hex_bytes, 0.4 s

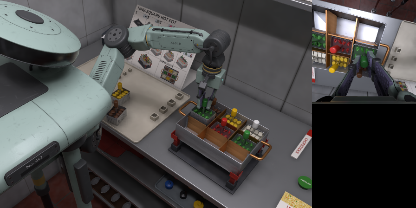R 207 728 832, 0 100 0, -88 0 47, 18. Base. Camera 945, 3 66 75, 100 -4 0

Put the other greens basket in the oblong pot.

80B7FF993800800800EA7800800800
